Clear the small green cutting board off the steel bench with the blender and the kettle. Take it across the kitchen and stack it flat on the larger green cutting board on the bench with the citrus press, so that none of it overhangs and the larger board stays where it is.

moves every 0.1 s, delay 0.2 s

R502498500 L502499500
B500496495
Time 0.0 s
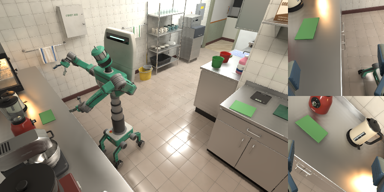C535 R280694631446554435416469544116e290710734 L351732533437549560567496574116e453655513

B500486481
B499472463
B498460448
B498452439
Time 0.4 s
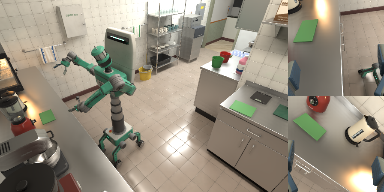C535 R280693636444554437417468547116e291711739 L346732536439548563570496572116e449655514

B498449435
B498453438
B498462448
B498475463
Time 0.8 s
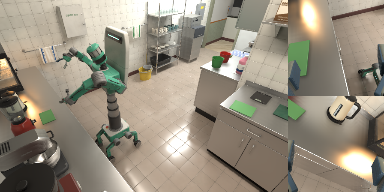C535 R266694679434554448427470561116e298713773 L314732568452550572581495558116e414655525

B499489482
hold
hold
hold
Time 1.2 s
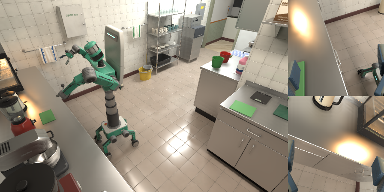C535 R264695700430553453432470567116e305709793 L302731585458550576586496551116e395655533

hold
hold
L497498507
hold
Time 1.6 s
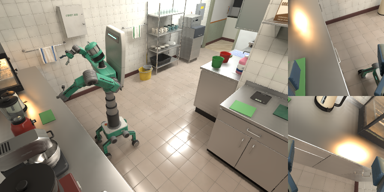C535 R267693696429554454433468567116e306709792 L305732581458549576586496551116e396655533

hold
hold
hold
R499500490500501499500 L502501501503497500496 B500500500
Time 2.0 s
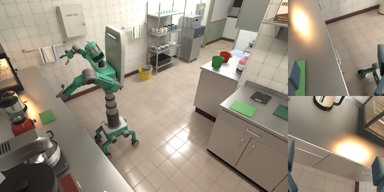C535 R265694698430554454432469567116e305711793 L303732584458549576586496551116e395655534

R494503481499503498500 L502503504507494499488
R488504471499504498500e487468486 L503506506511491499500
R486504465499505497500e481463478 L503507506514489499481
R490509460499505497500 L504509506515488498500
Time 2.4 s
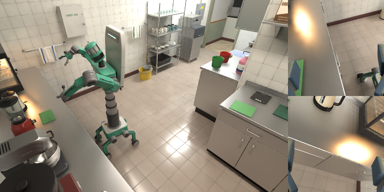C535 R263695693429555455434471569116e304706792 L303733585454545577583491555115e395657532

R496515459499505497500 L503509506515488498493
R502521460499505497500 L503508507514488499500
R504523461499505497500 L504508507514488499492
R505524462499506497500 L504508508515487499500
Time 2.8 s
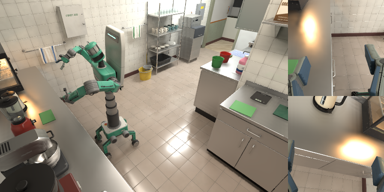C535 R259701676429558460438475574116e296690782 L304737588442530575572476565090e399670520

R505523463499506496500 L503508507515487499493
R503521464499505496500 L504508505514489499500e511561483
R500517465499505497500 L505507506513490499493e499526496
R498516465498505497500 L503506508513489499500e488504503
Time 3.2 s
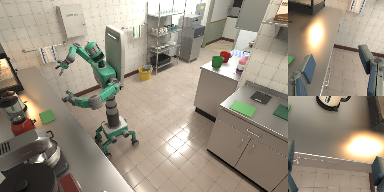C535 R260711660429561466443479580116e288676765 L304741591429516568559461571075e405697507

R496517463498505497500 L502508508514488498493e485502504
R495518461499505496500 L502509508514488498500
R496518460499506496500 L503510507514488498495
R497517459499506496500 L502510506514487499500
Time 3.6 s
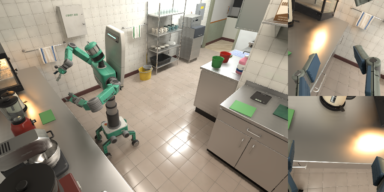C535 R258719644429564470449483584116e281670745 L305745593419505558546445570060e403703507

R497517459499505497500 L503512506515487499497
R496518459498505497500 L502513505515487499500
R496518460498506496500 L502514504515488498500
R496517460498506496500 L501515503514488498500
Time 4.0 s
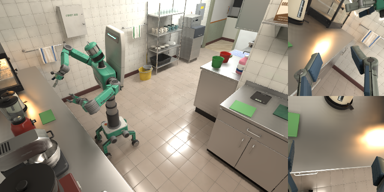C535 R256727626431568475456487589116e277669723 L306750596410497543533430564052e395711509

R496516460498505497500 L501516502514488499500
R496517460499505497500 L501518501514488499500
R495517460499505496500 L500519500515487499500
R495517459498505496500 L500520499515487498500
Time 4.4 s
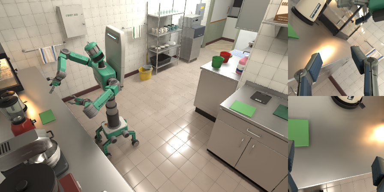C535 R254736609433572480463491593116e277672702 L306757596403492525520417552052e389724512

R496517460498506497500 L501520500514488498500
R496517460498506497500 L501520500514488499500
R496517460498505496500 L501520500515488499500
R495517460498505496500 L500520500514488498500
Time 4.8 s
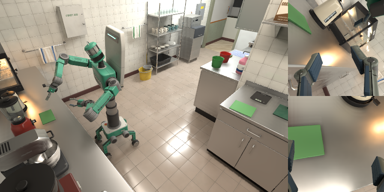C535 R252744591436575485471494596116e279680683 L306766596401491505510407536052e385739518

R495517461498506497500 L500520500514487498500
R495517462498505497500 L500520500514487498500
R495516464499505497500 L501520500514488498500
R496512471499504498500 L501516500512490499500
